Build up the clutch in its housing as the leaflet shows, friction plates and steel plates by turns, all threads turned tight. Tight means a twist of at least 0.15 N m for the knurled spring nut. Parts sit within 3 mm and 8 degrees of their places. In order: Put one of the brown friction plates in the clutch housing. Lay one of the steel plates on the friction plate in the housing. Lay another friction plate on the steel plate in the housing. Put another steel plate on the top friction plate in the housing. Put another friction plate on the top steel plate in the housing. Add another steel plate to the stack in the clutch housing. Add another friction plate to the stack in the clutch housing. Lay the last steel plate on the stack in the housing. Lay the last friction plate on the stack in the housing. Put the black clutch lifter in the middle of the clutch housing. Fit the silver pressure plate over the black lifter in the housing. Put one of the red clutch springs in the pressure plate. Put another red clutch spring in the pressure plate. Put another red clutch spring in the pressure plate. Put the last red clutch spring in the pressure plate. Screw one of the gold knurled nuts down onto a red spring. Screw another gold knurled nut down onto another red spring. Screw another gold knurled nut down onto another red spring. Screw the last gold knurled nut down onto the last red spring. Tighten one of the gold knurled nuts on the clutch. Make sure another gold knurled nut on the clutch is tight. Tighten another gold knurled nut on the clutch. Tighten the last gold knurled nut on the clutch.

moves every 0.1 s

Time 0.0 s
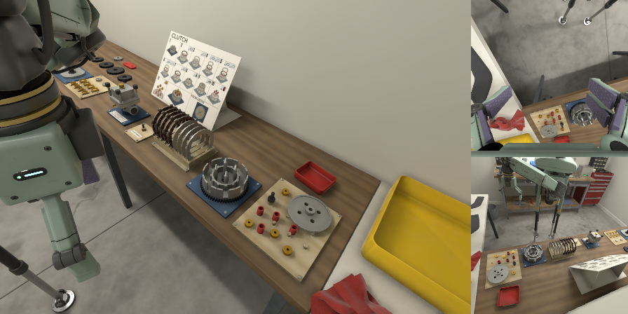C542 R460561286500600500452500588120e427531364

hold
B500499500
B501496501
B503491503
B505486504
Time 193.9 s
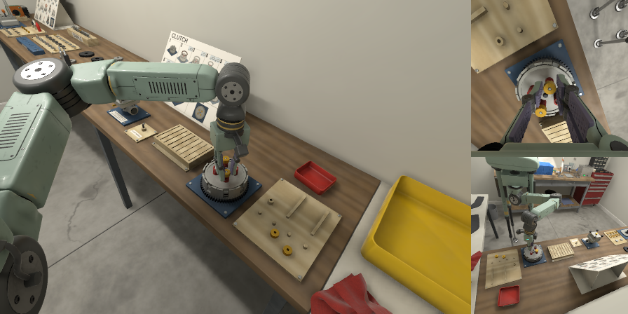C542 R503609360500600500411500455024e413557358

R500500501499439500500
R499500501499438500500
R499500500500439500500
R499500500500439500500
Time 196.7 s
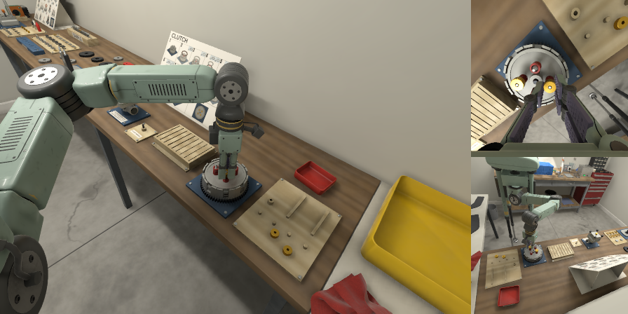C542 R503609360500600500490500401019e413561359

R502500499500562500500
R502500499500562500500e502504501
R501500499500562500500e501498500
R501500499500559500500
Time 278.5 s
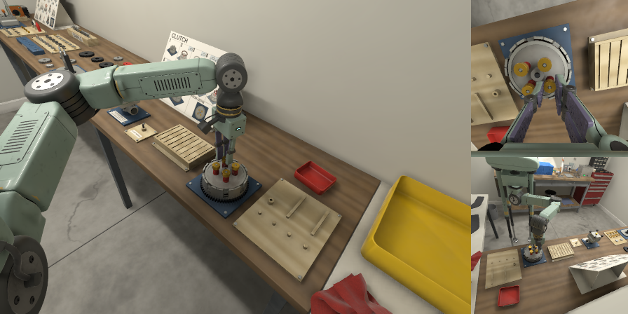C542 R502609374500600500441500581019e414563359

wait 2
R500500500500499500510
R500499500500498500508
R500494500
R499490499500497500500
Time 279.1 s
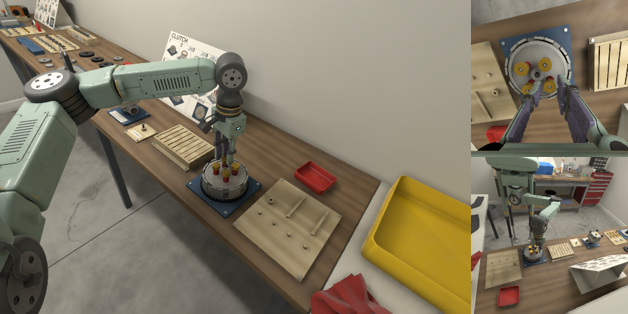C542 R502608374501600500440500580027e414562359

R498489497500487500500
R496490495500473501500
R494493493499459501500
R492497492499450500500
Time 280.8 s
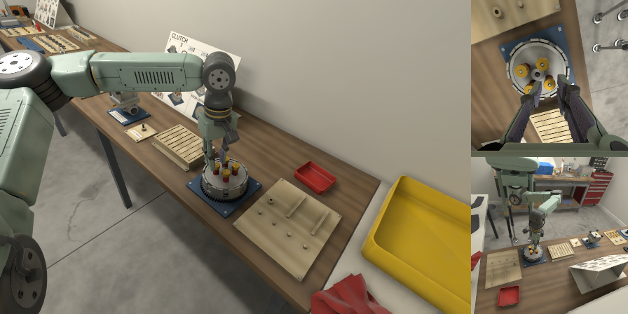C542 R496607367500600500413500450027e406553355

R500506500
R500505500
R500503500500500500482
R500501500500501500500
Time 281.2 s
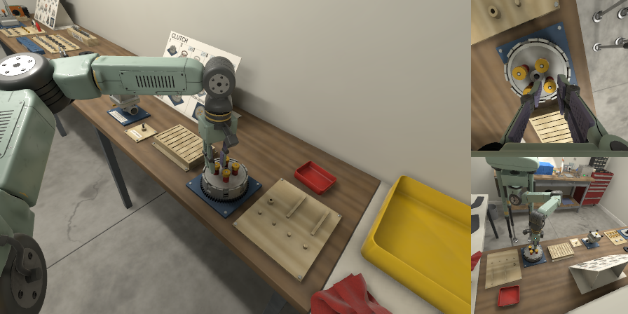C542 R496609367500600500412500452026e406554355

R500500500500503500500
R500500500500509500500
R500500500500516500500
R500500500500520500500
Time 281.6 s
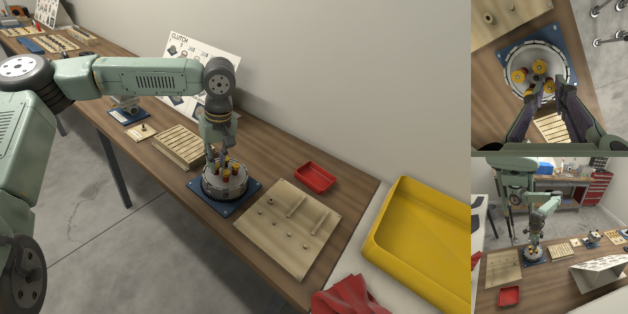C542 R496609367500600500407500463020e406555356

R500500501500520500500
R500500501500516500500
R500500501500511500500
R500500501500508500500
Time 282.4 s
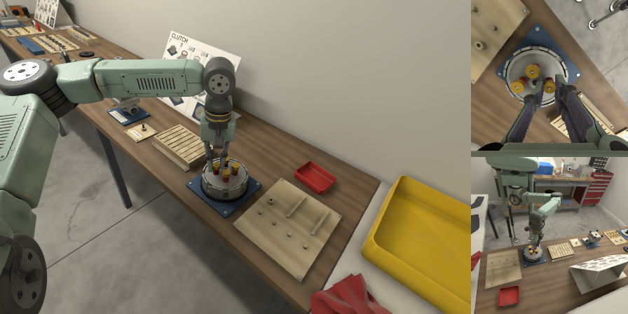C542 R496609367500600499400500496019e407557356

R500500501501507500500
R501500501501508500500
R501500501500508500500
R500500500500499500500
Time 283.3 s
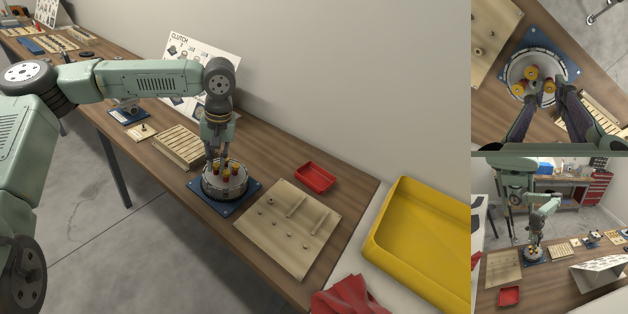C542 R496609367499600500400499503019e407558356

R500499500500498500507
R500494500
R500489500500497500500
R501488499500488500500
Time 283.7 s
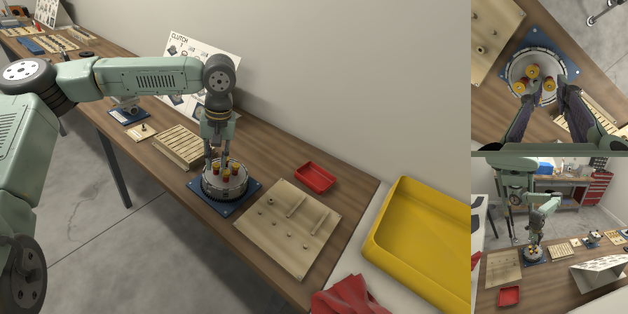C542 R496607367500600500400500500026e407556356

R503491498500475500500
R504495497500463500500
R504498496500455500500
R505499495500450500500
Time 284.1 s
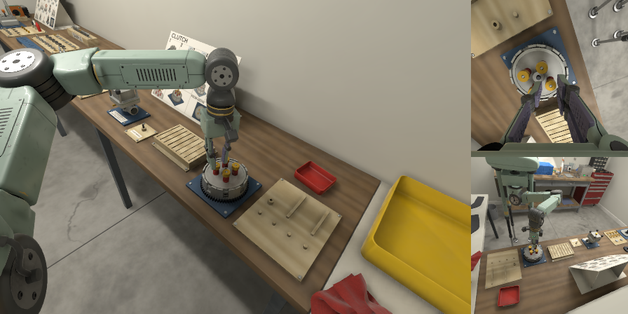C542 R497604365500600500417500445026e408550355

R506499495500448499500
R505499495500448500500
R505499495500449500500
R505500496500450500500e504499501
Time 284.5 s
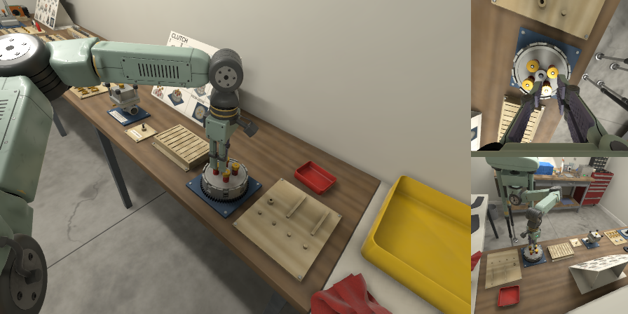C542 R499604363500600500468500405026e410545353

R505500496500448500500e504500501
R505501496500448499500e504503502
R505501496500450500500e504503502
R504501496500455500500e504498500
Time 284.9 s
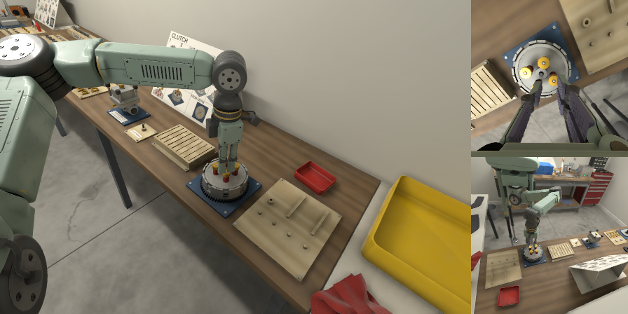C542 R501604362500600500541500409026e411546354

R504502497500461500500e503501501
R503503497500473500500e502509504
R502505498500482500500
R501504499500491500500
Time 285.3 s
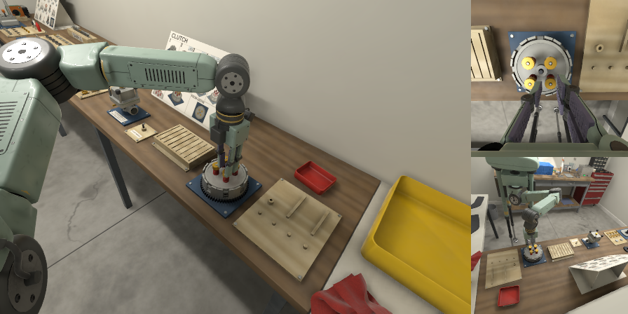C542 R503606361500600500575500434026e413547355

R500502500
hold
hold
R500502500500502500500
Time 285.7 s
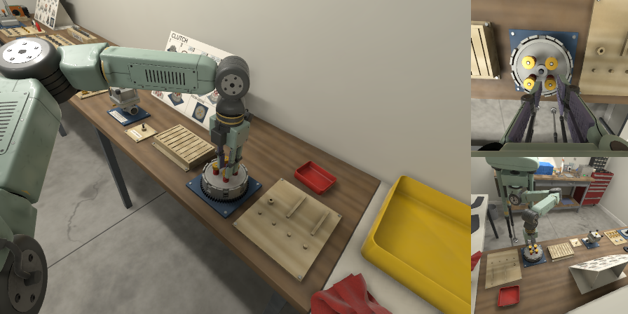C542 R503606361500600500577500436026e412547355

R500505499500504500500
R500507499500504500500
R500506500
R500504500
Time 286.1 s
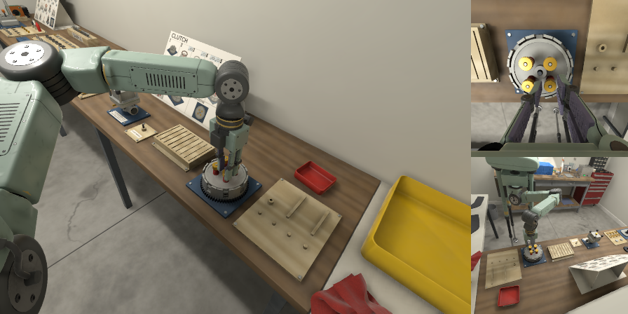C542 R503609360500600500574500433026e412549355

R500503500499500500483
R500502500499501500500
R500500500500504500500
R500500500500517500500
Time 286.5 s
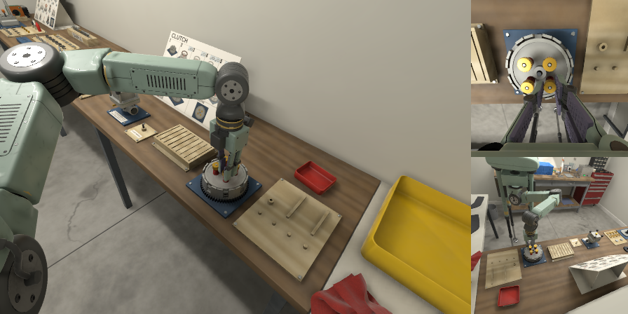C542 R503609360500600500570500429020e413550356

R500500500500531500500
R500500500500538500500
R500500500500538499500
R500500500500532499500
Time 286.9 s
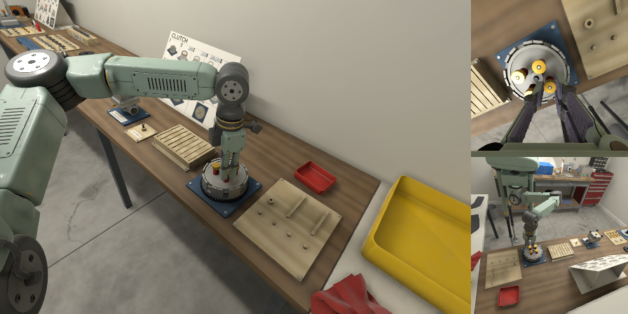C542 R503609360500600500525500403019e412554357

R500500500500525500500
R500499500500521500500
R500499500500521500500
R500499500500521500500
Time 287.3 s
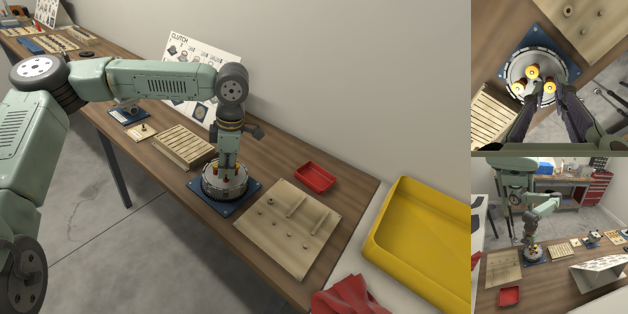C542 R503609360500600500498500400019e413555357

R500499500500520500500
R500499500500515500500
R499499500500511500500
R499499500500508500500
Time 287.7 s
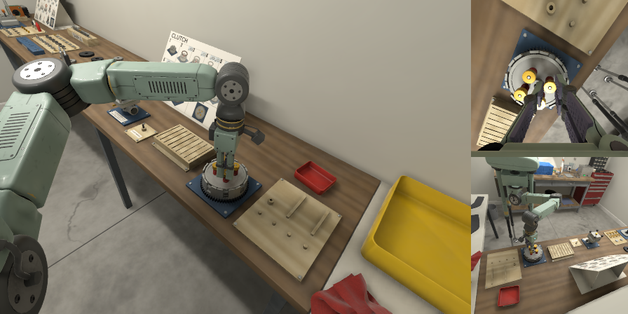C542 R503609360500600500475500403019e413557358

R499499500500507500500
R499500500500507500500
R499500500500507500500
R499500500500507500500
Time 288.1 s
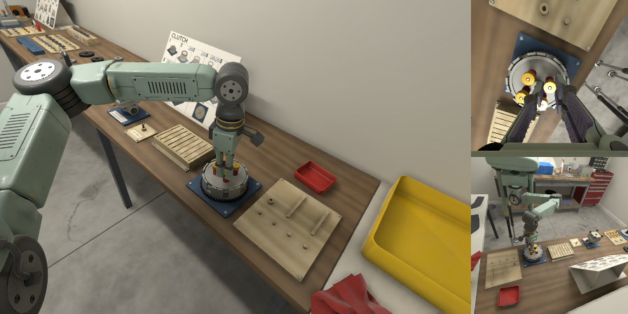C542 R503609360500600500466500406019e413557358

R499500500500507500500
R499500500500508501500
R499500500500508501500
R499500500500507500500
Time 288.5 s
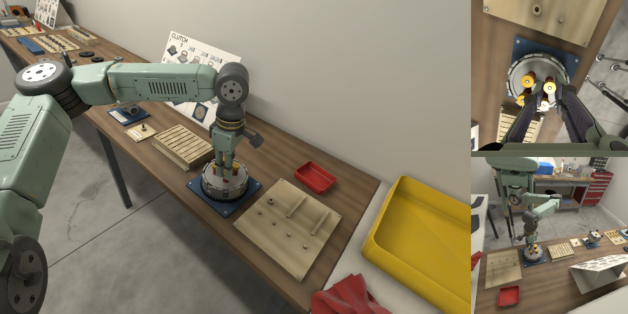C542 R503609360500600499456500410019e413558358

R499500500500508500500
R499500500500513500500
R499500500500518501500
R499500500501520500500
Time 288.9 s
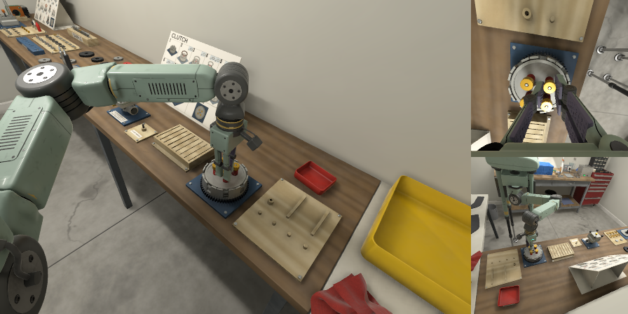C542 R503609360500600499441500419019e413559358

R499500501501521500500e500506501
R500500500500498500500
hold
hold
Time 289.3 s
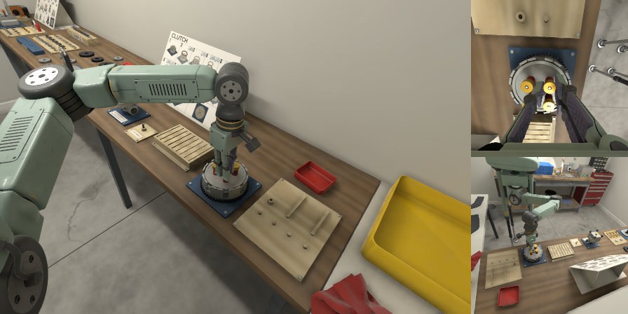C542 R503609360500600500436500423019e413560358

hold
hold
R499499500500498500510
R499498500500498500508
R500493500
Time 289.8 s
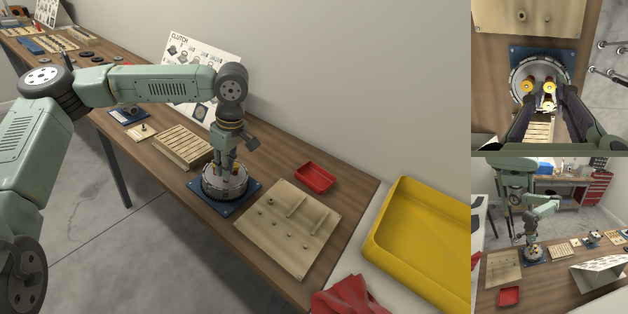C542 R503609360501600500437500422025e413560358

R501489500500497500500
R502489501500486500500
R502491503500473501500
R503495504500461501500
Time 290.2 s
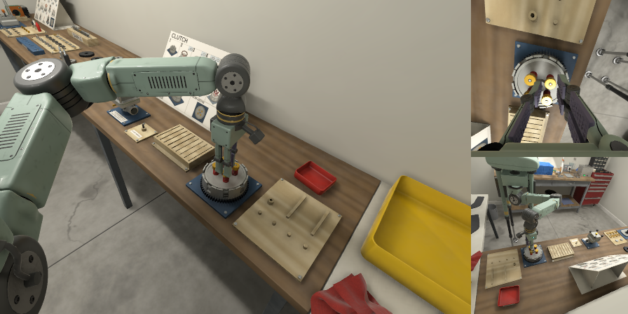C542 R503605361500600500454500411027e414556358

R504497505500452500500
R505498505500447500500
R504499505500446500500
R504499505500446500500
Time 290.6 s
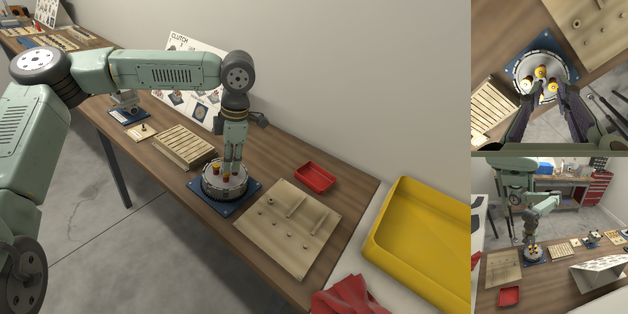C542 R505604363500600500535500406027e416549356

R504499505500446500500
R505500505500446500500
R504501505500446500500e505494499
R504501506500447500500e505502502
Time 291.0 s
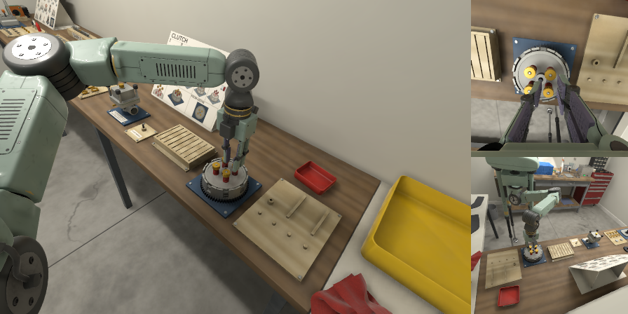C542 R507604365500600500586500450027e417545355

R504501505500447500500e504498500
R504501505500451500500e505493498
R503501504500457500500e504504502
R502503503500469500500e502510504
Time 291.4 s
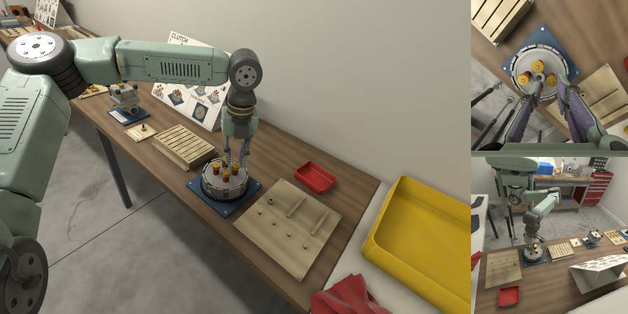C542 R509604367500600500598500518027e419545355

R502506502500482500500
R501504501500492500500
R500501500500497500500
hold
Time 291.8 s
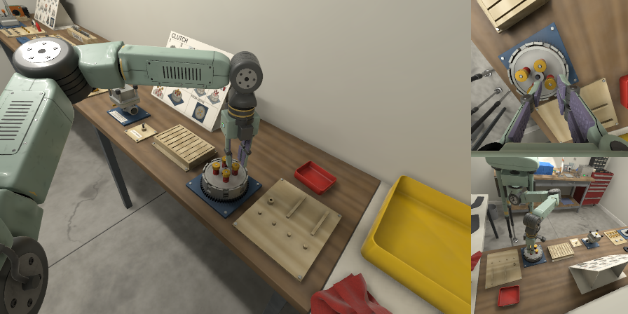C542 R509606368500600500594500535027e420547356

hold
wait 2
R500501499
hold
hold
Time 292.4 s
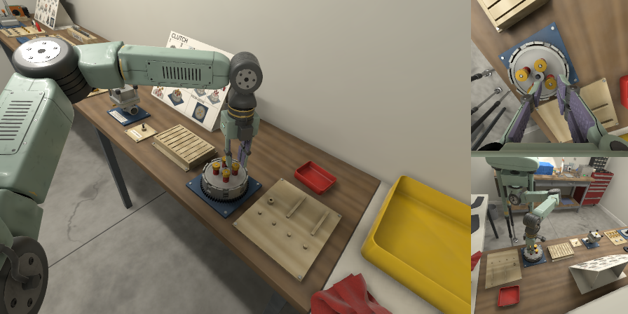C542 R509606367500600500594500535027e419547356

hold
R501503500500502500500
R501506500500504500500
R501507500
R501506500501502500500
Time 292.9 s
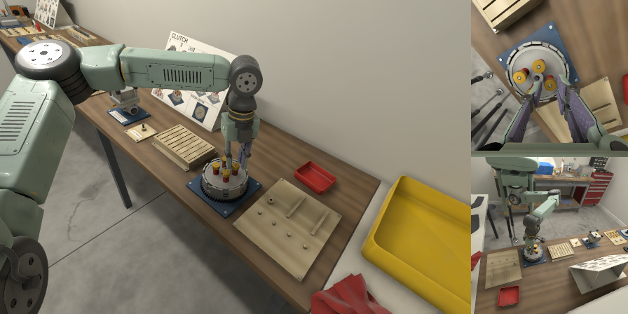C542 R509608367500600499595500531027e420548356

R500505500
R500503500500501500482
hold
R500500501500503500500
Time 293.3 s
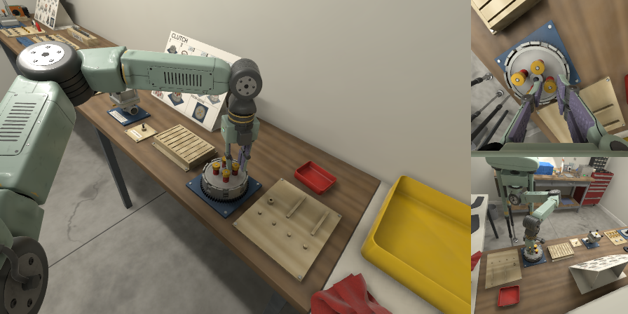C542 R509609367500600500595500530023e420549357

R500500500500517500500
R500500500500529500500
R500500500500526500500
R500500500500518500500
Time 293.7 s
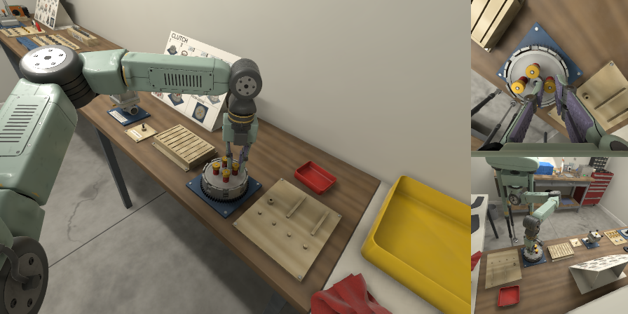C542 R509609367500600500600500500019e420550357

R500500500500513500500
R500500500500511500500
R500500500500508500500
R500500500500506500500
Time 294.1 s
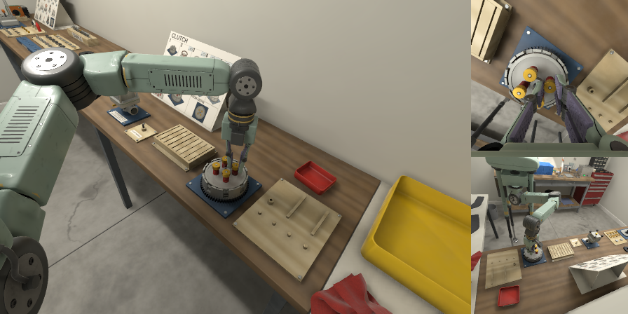C542 R509609367500600500599500484019e420551357

R500500500500505500500
R500500500500504500500
R500500500500499500500
hold
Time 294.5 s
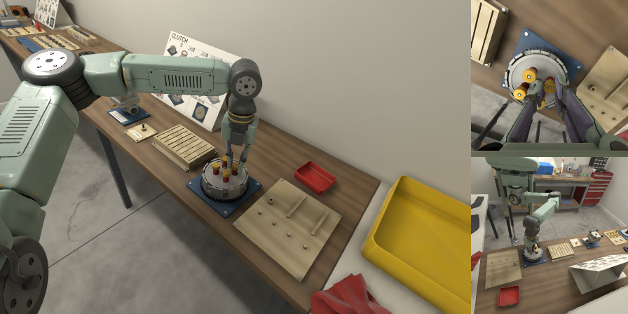C542 R509609368500600500598500481019e420552358

hold
hold
hold
R500499500500502500500
R500498500500504500500
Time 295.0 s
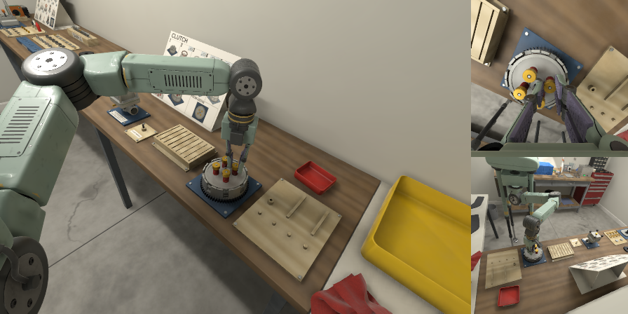C542 R509609368500600500598500480019e420552358

hold
hold
R500500500500500500500
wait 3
R500500500500500500510
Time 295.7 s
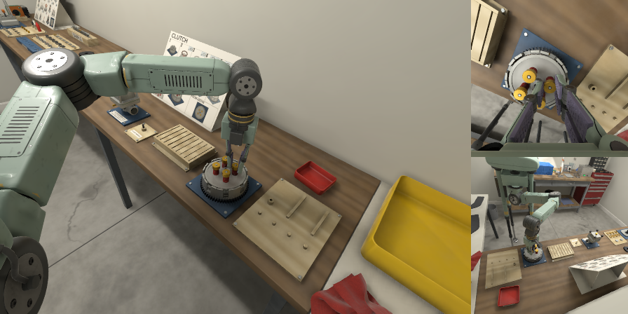C542 R509609368500600500598500478019e420552358

R500500500500500500508
hold
hold
R500499500
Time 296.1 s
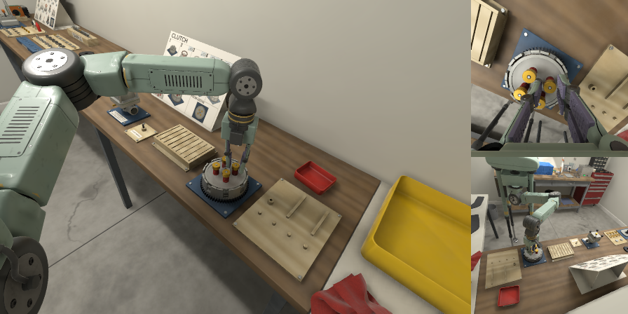C542 R509609368500600500598500478027e420552358

R500491500500501500500
R499481499
R494465494
R488451487500500500533
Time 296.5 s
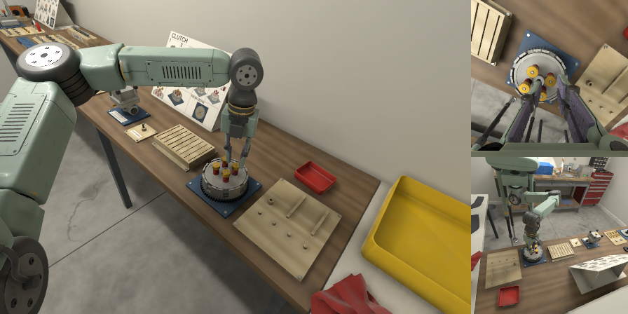C542 R508599366500600500597500477027e418545355

R481447479
R476449474
R479460476
R484472482
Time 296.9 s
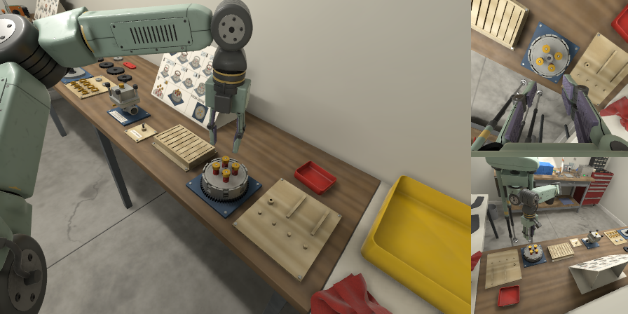C542 R500580357500600501597500477050e411537351

R491485490
hold
hold
hold
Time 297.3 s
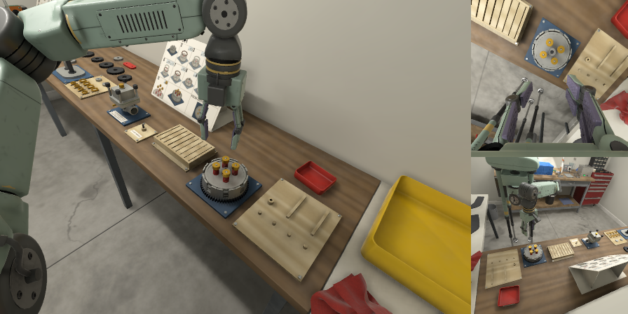C542 R498577354500600500597500477060e410535349

hold
hold
hold
hold
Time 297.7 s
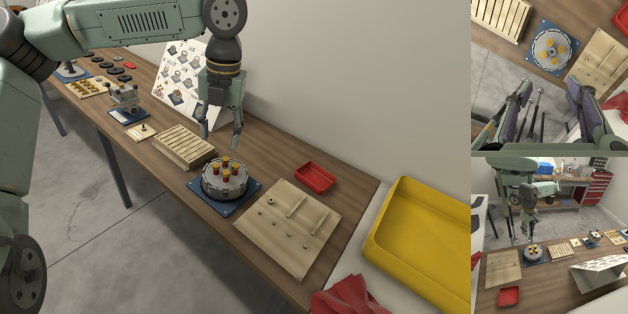C542 R498577354500600500597500477060e410535349

hold
hold
hold
hold
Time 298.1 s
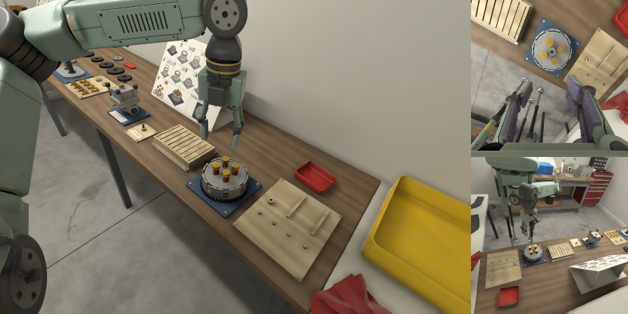C542 R498577355500600500597500477060e410535349

done
